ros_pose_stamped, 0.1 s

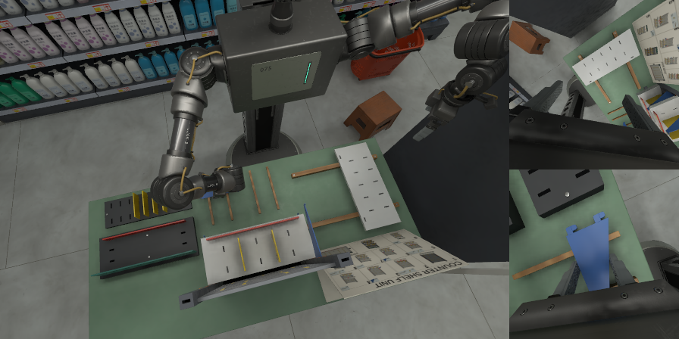R 302 -329 -8, -7 -34 -94, -98 17 1, 54. L 381 380 428, 0 0 -100, 71 -70 0, 110. Base. Camera 667 -220 1109, -35 8 -93, 23 97 -1
right_pose: {position: {x: 0.3018, y: -0.3290, z: -0.0079}, orientation: {x: 0.633, y: -0.753, z: 0.111, w: 0.137}}
right_gripper: {position: 0.0542}
left_pose: {position: {x: 0.3809, y: 0.3798, z: 0.4279}, orientation: {x: 0.923, y: 0.384, z: -0.001, w: 0.001}}
left_gripper: {position: 0.1100}
base: {forward: 0.0000, left: 0.0000, turn_left: 0.000}

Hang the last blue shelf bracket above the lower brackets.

right_pose: {position: {x: 0.3037, y: -0.3297, z: 0.0060}, orientation: {x: 0.634, y: -0.754, z: 0.109, w: 0.133}}
right_gripper: {position: 0.0442}
